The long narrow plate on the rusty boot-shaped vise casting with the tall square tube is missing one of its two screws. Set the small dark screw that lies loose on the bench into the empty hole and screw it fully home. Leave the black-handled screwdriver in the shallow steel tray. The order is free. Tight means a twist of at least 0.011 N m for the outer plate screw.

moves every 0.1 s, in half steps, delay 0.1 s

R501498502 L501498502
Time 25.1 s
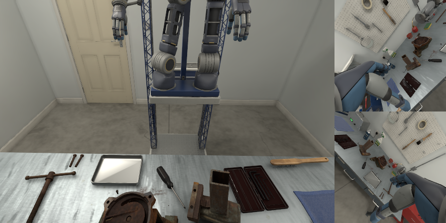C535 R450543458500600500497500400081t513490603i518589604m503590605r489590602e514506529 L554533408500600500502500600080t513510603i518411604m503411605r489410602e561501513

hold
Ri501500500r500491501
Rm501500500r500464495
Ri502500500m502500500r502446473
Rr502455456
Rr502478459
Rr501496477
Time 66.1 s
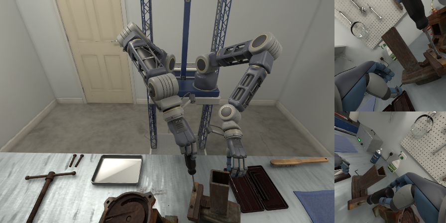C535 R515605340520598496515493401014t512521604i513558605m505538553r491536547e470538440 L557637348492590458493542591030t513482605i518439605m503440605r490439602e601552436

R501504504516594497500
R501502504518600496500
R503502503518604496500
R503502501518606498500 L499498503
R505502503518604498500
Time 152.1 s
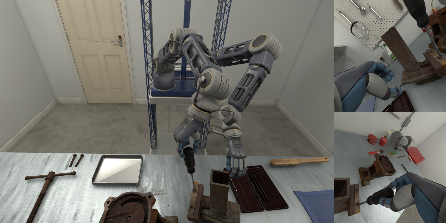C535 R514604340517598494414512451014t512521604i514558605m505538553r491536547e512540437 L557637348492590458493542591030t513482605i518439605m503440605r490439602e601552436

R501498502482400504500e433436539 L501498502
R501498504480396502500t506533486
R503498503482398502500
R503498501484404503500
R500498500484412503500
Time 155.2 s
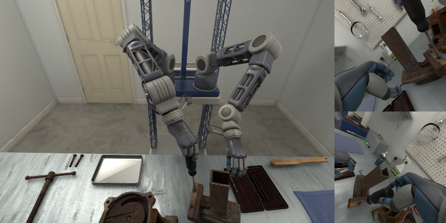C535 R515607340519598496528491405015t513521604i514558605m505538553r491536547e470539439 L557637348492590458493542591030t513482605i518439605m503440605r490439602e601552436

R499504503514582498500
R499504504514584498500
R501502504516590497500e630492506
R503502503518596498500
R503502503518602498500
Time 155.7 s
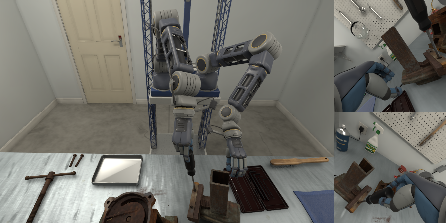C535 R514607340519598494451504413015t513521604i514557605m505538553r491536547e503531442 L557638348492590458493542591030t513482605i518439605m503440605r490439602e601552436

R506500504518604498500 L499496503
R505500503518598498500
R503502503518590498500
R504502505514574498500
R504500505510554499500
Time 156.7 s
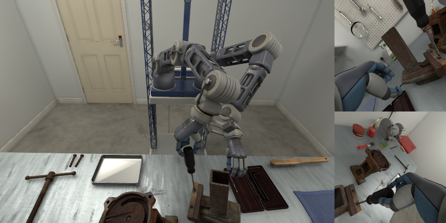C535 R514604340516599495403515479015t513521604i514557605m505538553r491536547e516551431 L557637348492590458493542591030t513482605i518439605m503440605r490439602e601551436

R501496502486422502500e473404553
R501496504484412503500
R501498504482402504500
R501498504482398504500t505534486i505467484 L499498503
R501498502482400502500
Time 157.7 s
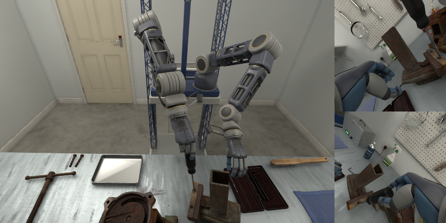C535 R515604341518598496528491405015t515520604i512557605m505538553r491536547e472536440 L557637348492590458493542591030t513482605i518439605m503440605r490439602e601551436

R498494501484410501500 L501498502
R494494500484402501500
R496496501484400501500t501534485
R496502501485418501500
R501504504490444501500
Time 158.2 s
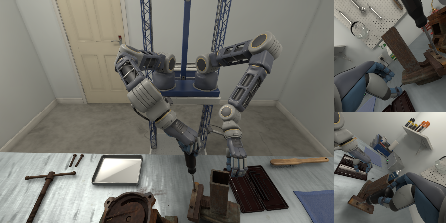C535 R515604340519598497589481458015t515520604i512557605m505538553r491536547e460566428 L557637348492590458493542591030t513482605i518439605m503440605r490439602e601551436

R501502504494472500500
R501498504498490501500
L499498503
L499498503
R499498503
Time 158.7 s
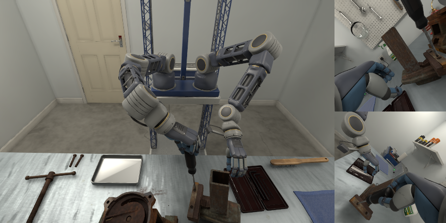C535 R515604341519598497594481471015t514521604i512557605m505538553r491536547e464569426 L556637348492590458493542591030t513482605i518439605m503440605r490439602e601551436

hold
L501498502
R502498506
R503500510
R502502508
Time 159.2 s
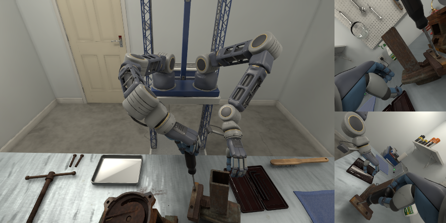C535 R515605341519598497594481471015t514521604i512557605m505538553r491536547e463569426 L557637348492590458493542591030t513482605i518439605m503440605r490439602e601551436

R499506504
R501510504
R501510504500504500500
R501506504504522499500
R501506502510544497500
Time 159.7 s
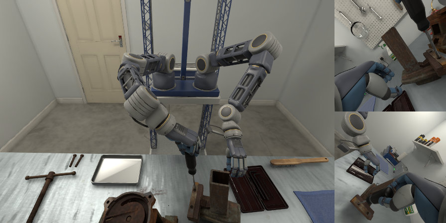C535 R515606342519598497592481464015t514521604i512557605m505538553r491536547e460567428 L557637348492590458493542591030t513482605i518439605m503440605r490439602e601552436

R502506499513572496500
R504506501518592496500
R503508503518594496500
R501510502517590494500
R498510501515586495500t502533486 L501498502
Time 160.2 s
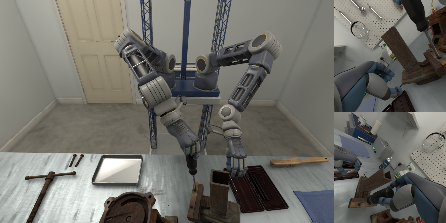C535 R516606341520598496542488410014t514521604i512557605m505538553r491536547e465543438 L557637348492590458493542591030t513482605i518439605m503440605r490439602e601552436

R499510503516582497500
R499510503516580497500
R499508503516582497500e636472510
R499508503516586497500e628494505
R499506503516590499500e619514497 L499496503
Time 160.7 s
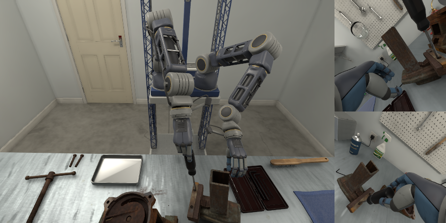C535 R515606340521598494469501405014t512521604i513558605m505538553r491536547e497530443 L557638348492590458493542591030t513482605i518439605m503440605r490439602e601552436

R501506502518598498500
R501506502518604498500
R501506504518602498500
R501506504516594497500
R501506504514578498500
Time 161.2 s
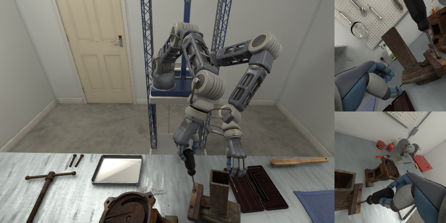C535 R514606340518598493407514465014t511521604i513558605m505538553r491536547e517545435 L557637348492590458493542591030t513482605i518439605m503440605r490439602e601551436

R501506504512560498500
R499496504508536499500
R497484505t506533486
R497482503498488501500
R499486503492464502500
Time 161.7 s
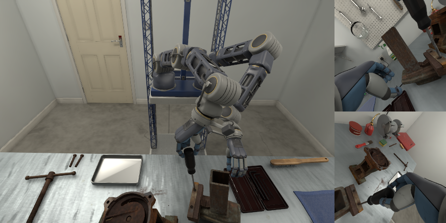C535 R514604340517598493402516490015t512521604i513557605m505538553r491536547e517556429 L557637348492590458493542591030t513482605i518439605m503440605r490439602e601551436

R501494504489442504500 L501498502
R501498504486424502500
R499498504484414503500
R501496504482404504500e440428541
R501496502482398504500 L499498503
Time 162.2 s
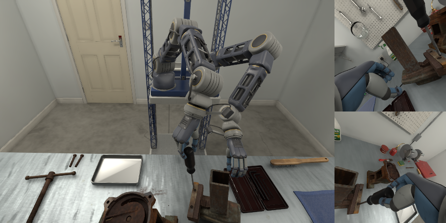C535 R514604340518598494432508427015t513521604i513557605m505538553r491536547e511533442 L557637348492590458493542591030t513482605i518439605m503440605r490439602e601551436

R501498502482402502500
R501498502484408501500
R501498502484414503500
R499496503484418503500
R501496502485418501500
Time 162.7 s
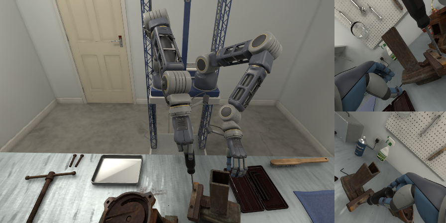C535 R515604341519598496509494401015t513520604i513557605m505538553r491536547e481532442 L557637348492590458493542591030t513482605i518439605m503440605r490439602e601551436

R498496501485416501500 L501498502
R496494499485412501500
R496494501484404501500
R494496502482398502500
R495502504484412501500
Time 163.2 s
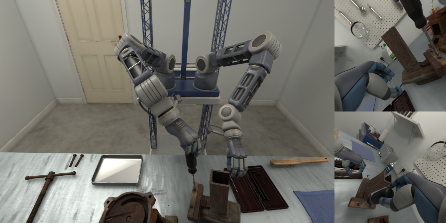C535 R515603341519598498580483442015t513520604i513557605m505538553r491536547e459559432 L557637348492590458493542591030t513482605i518439605m503440605r490439602e601551436

R499504504488436502500
R501502504494464502500
R501500504498486501500
hold
L499498503
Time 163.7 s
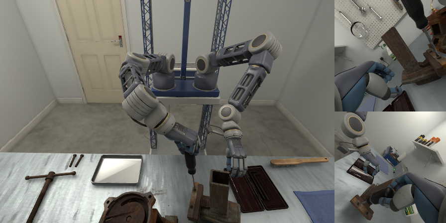C535 R515604341519598498594481470015t513520604i513557605m505538553r491536547e465568426 L557637348492590458493542591030t513482605i518439605m503440605r490439602e601551436

R501496502
hold
L501498502
R501502504
R502506506
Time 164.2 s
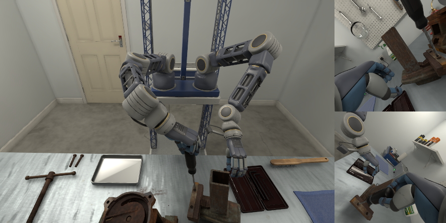C535 R515605341519598498594481470015t513520604i513557605m505538553r491536547e465568426 L557637348492590458493542591030t513482605i518439605m503440605r490439602e601551436

R502510506
R501510504
R501494502
hold
hold
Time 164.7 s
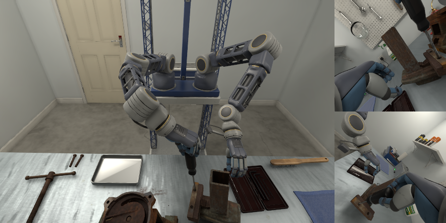C535 R515605341519598498594481470015t513520604i513557605m505538553r491536547e465568426 L557637348492590458493542591030t513482605i518439605m503440605r490439602e601551436

hold
hold
R501504504
R501510502502502499500
R501508502506522498500
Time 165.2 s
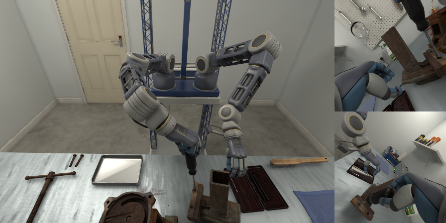C535 R515607341519598499593481469015t513520604i513557605m505538553r491536547e465568426 L557637348492590458493542591030t513482605i518439605m503440605r490439602e601551436

R501500502508544499500
R499500503510554499500
R499500503510552497500
R499500504506534498500
hold
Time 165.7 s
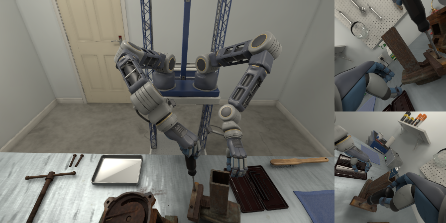C535 R515607341520598499574484435015t513520604i513557605m505538553r491536547e458557433 L557637348492590458493542591030t513482605i518439605m503440605r490439602e601552436

R501500502
hold
R501500502500504500500
R503502501504528499500
R503504501510554499500
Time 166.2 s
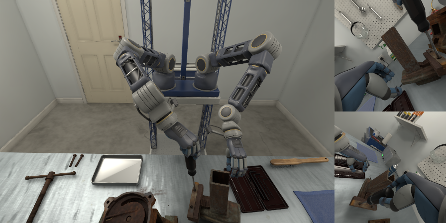C535 R515607341521598498567484428015t513521604i513557605m505538553r491536547e459554434 L557637348492590458493542591030t513482605i518439605m503440605r490439602e601551436

R503504503512566498500
R503506503512570498500
R501506502512570498500
R501506502514570498500 L501498502
R501506502514570498500
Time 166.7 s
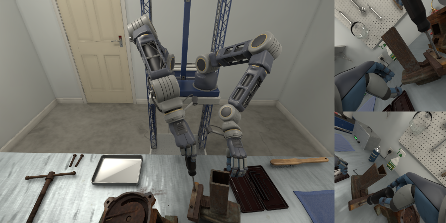C535 R515607340521598496512493401015t513521604i513557605m505538553r491536547e479534441 L557637348492590458493542591030t513482605i518439605m503440605r490439602e601552436

R501506502512568498500
R501498502500498500500
hold
R490500501
L501498502
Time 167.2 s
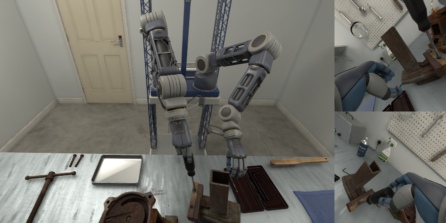C535 R515607340522598496500496400015t514520604i513557605m505538553r491536547e486532442 L557637348492590458493542591030t513482605i518439605m503440605r490439602e601551436

R501498504 L499498503
hold
R503500503500508500500
R501504504503520501500
R501496504500494500500
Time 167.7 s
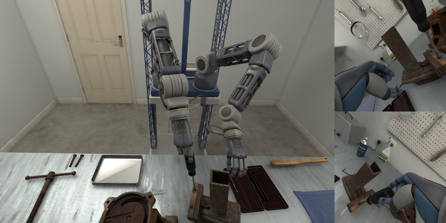C535 R515607340521598495493496400015t513520604i513557605m505538553r491536547e489530442 L557637348492590458493542591030t513482605i518439605m503440605r490439602e601551436

R499496503
hold
L501498502
hold
R501500502502512499500
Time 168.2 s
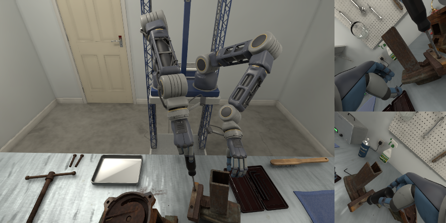C535 R515607340521598496500496400015t514520604i513557605m505538553r491536547e486531442 L557638348492590458493542591030t513482605i518439605m503440605r490439602e601552436

R501502504506534500500
R501504504508550499500
R501502504508558499500
R499502503510560499500
R501502502510558499500
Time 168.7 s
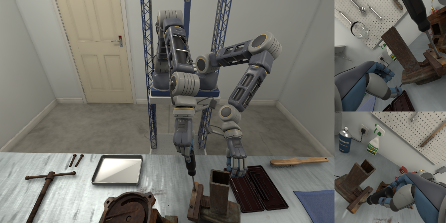C535 R515607340520598494459503409015t513520604i513557605m505538553r491536547e505530443 L557638348492590458493542591030t513482605i518439605m503440605r490439602e601552436

R499502503510558499500
R499502503510560499500
R499502503508548499500
R501502502504526499500
R501502504502508499500
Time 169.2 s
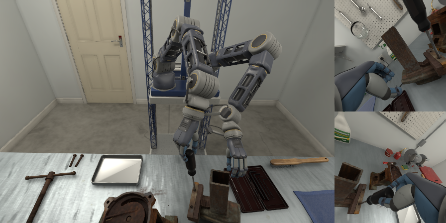C535 R515607340519598492425509435015t513520604i513557605m505538553r491536547e517536441 L557638348492590458493542591030t513482605i518439605m503440605r490439602e601552436

hold
hold
R499494503
R496488501
R496484501
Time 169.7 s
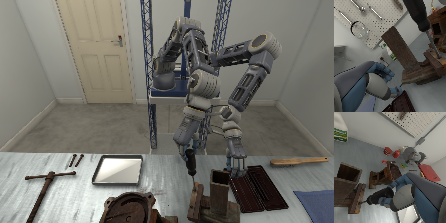C535 R515606340519598493425510435015t514520604i513557605m505538553r491536547e517536441 L557638348492590458493542591030t513482605i518439605m503440605r490439602e601552436

R496484501
hold
hold
hold
R499496503496478499500
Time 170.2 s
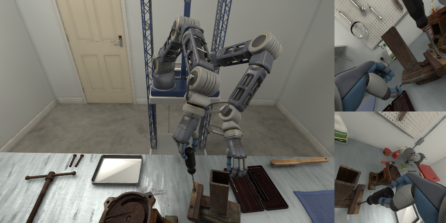C535 R515604340519598493425510435015t514520604i513557605m505538553r491536547e516536441 L557638348492590458493542591030t513482605i518439605m503440605r490439602e601552436

R499496503493454498500
R499494503489432499500
R501498502486416502500
R501498502484412503500 L499498503
R501496504484414503500
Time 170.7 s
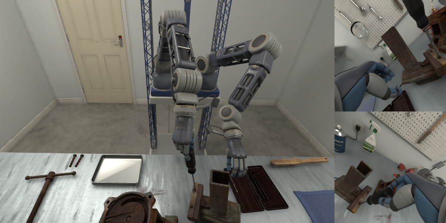C535 R515605340521598496477501403015t514520604i513557605m505538553r491536547e498529443 L557638348492590458493542591030t513482605i518439605m503440605r490439602e601552436

R501496504484418501500
R501496504485416501500e357556475
R501494502485414501500
R497492503484410501500 L501498502
R497494503482402502500
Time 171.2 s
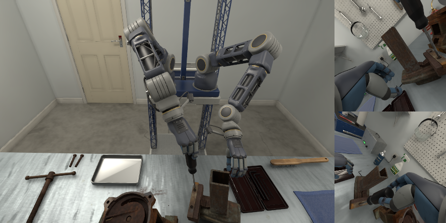C535 R516604341520598499552488416015t514520604i513557605m505538553r491536547e465544437 L557638348492590458493542591030t513482605i518439605m503440605r490439602e601551436

R497496503482396502500
R497500503484410503500
R501500504488434502500t502534486
R502498506494464500500
R501498504498486501500
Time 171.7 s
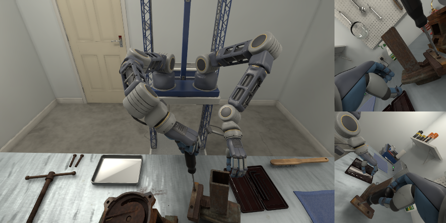C535 R515604341519598500593482469015t513520604i513557605m505538553r491536547e468566426 L556638348492590458493542591030t513482605i518439605m503440605r490439602e601551436

R499498504
L499498503
hold
hold
R501504504 L501496502
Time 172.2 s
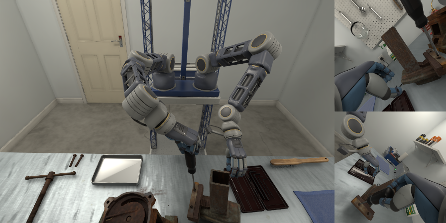C535 R515604341519598501594483470015t512520604i513557605m505538553r491536547e468566425 L556638348492590458493542591030t513482605i518439605m503440605r490439602e601551436

R503512503
R503516503 L501498502
R503512503500504500500
R501506504502518499500
R501502504506538498500t505534485
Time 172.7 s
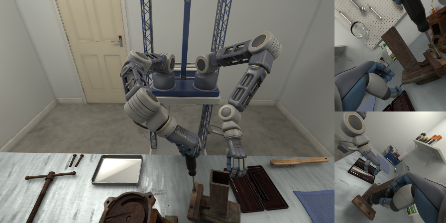C535 R516607341519598500592483465015t511520604i513557605m505538553r491536547e465565427 L557638348492590458493542591030t513482605i518439605m503440605r490439602e601551436

R501502502511568496500
R501502502516590497500
R501504504518598496500
R501506504518598496500
R499506503515590495500
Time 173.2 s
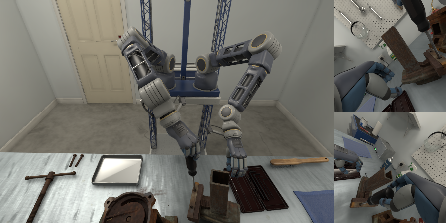C535 R516607341521598498542489410015t511521604i513557605m505538553r491536547e468541438 L557638348492590458493542591030t513482605i518439605m503440605r490439602e601551436

R499506503513582496500 L501498502
R499506503514578498500
R499504503514576498500
R499504503514576498500
R499504503516584497500e621514503
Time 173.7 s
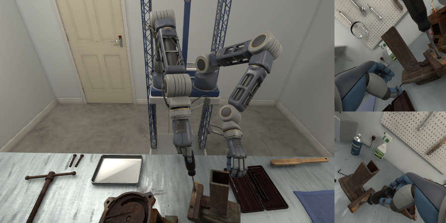C535 R515607340522597495472501404015t511521604i513557605m505538553r491536547e500530443 L557638348492590458493542591030t513482605i518439605m503440605r490439602e601551436

R501504504518594498500 L499498503
R501504504518600498500
R503502503518602498500t509534486
R503502503516592499500
R503502503512570498500t514533486
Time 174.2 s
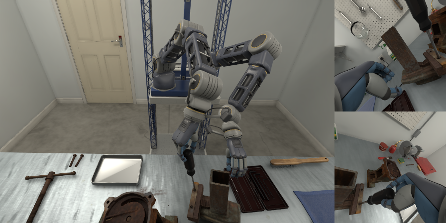C535 R514607340519598492410514459014t507521604i514557605m505538553r491536547e521544437 L557638348492590458493542591030t513482605i518439605m503440605r490439602e601551436

R502504506508544499500
R500504506504520501500
hold
R503504503t512534485
hold
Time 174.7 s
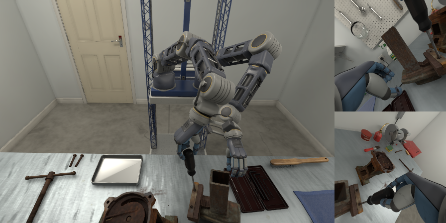C535 R514607340518598491404515477014t509521604i514557605m505538553r491536547e522550434 L557638348492590458493542591030t513482605i518439605m503440605r490439602e601551436

hold
R499498504t513534485 L501496502
R499492504
R499482503
R497476503t503534485i506468485 L499498503
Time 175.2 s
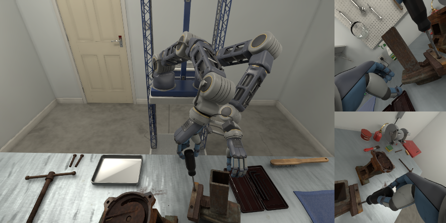C535 R514606340518598492404516478014t522521604i512557605m505538553r491536547e522550433 L557637348492590458493542591030t513482605i518439605m503440605r490439602e601551436

R495476504t498533486
R497480505t495532486
R499486503
R499492503t494532486i507467484
hold
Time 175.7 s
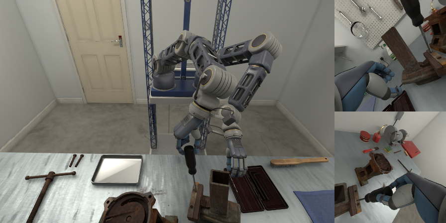C535 R514602340518598492404516478013t522522604i512557605m505538553r491536547e521549434 L557637348492590458493542591030t513482605i518439605m503440605r490439602e601551436

hold
Rt495532486
hold
R499494503t494529488i506469486 L501496504
R491482505t494522493i504476491 L508484510
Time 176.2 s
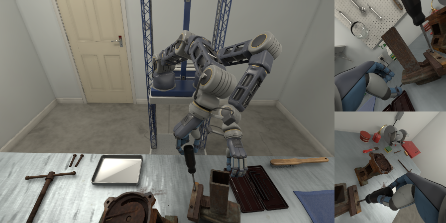C535 R514602340518598492404516478014t517521604i512557605m505538553r491536547e521549434 L557637348492590458493542591030t513482605i518439605m503440605r490439602e601551436

R480470509500498500500t494517495i503481494 L514470518
R456476521504490505500t498514497i503485496 L522454529
R437492531508482510500t500512497i502488497 L528440535
R424504537511478513500t502510498i502490498 L534430539e515440558
R421508541511476513500t502509498i501492498 L537424543e513438567
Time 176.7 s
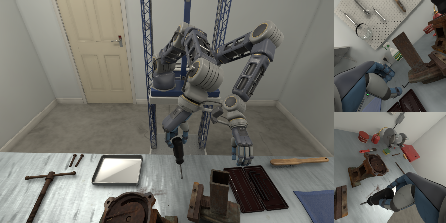C535 R501599346512599498406511468016t511519605i513558605m505538553r491536547e518539439 L563625355492590458493542591030t513482605i518439605m503440605r490439602e603539447

R417510542511476513500t502508498i501492498 L538422545
R417508542511476513500t501507499i500493499m500500501r500500501 L538424545
R419510541511478513500 L534432539
R419510541511478513500t501506499i501494499m500499502r501500502 L528442533
R419510541511476513500 L521454525
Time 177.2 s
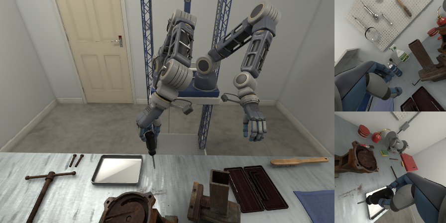C535 R479602357499600510414504449017t512519605i512558606m505537554r491536548e512530445 L573607365492590458493542591030t513482605i518439605m503440605r490439602e603523465

R419510541511476513500m500500502r500499502 L514468518
R419510541511478513500 L508484512
R419508541511478513500i500495498 L502494506
R419510541511476513500i500495499m500500501r500500501
R419510541511476513500
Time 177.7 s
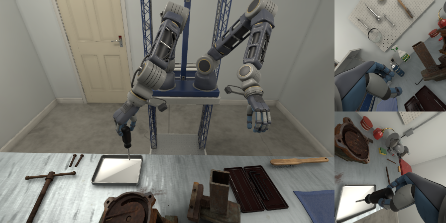C535 R457605368484597518427501432017t513518605i513558605m505537556r491535550e505524449 L575603367492590458493542591030t513482605i518439605m503440605r490439602e602520470

R419510543511476513500
R423512542510478511500
R433522534508482510500
R450534527507486508500
R472536518504492505500
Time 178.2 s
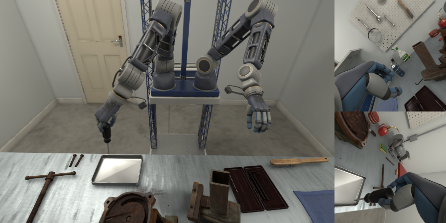C535 R438611377471593522441500420017t513519604i512559606m505537556r491535550e498523450 L575603367492590458493542591030t513482605i518439605m503440605r490439602e602521470

R490530508
R499518503
R501510502
R501504502500500500500
hold
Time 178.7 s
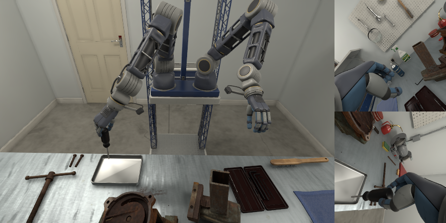C535 R437616378470593522442500419017t513519604i512559606m505537556r491535550e499526447 L575603367492590458493542591030t513482605i518439605m503440605r490439602e602521470

hold
hold
hold
hold
R501496502
